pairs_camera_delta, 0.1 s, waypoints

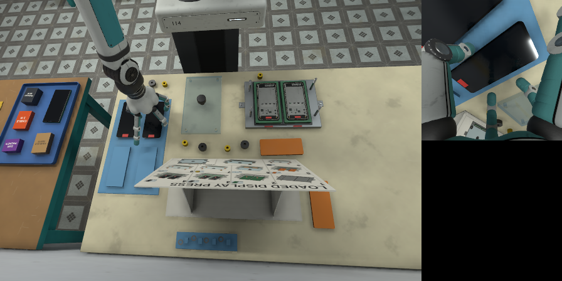R -211 -90 826, 10 39 91, 99 0 -11, 89, tips 0 -52 147, 112 -36 129, 31 42 147, -31 42 147, -113 -37 129. Base. Camera 739, -10 -39 -92

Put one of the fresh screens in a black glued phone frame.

position x=+2 y=+3 z=+8 grip=+1 thumb thumb_x=+0 thumb_y=+0 thumb_z=+0 index index_x=+0 index_y=+0 index_z=-1 middle middle_x=+0 middle_y=+0 middle_z=+0 ring ring_x=+0 ring_y=+0 ring_z=+0 little little_x=+0 little_y=+0 little_z=+0 | base forward=+0 left=+0 turn_left=+0.0
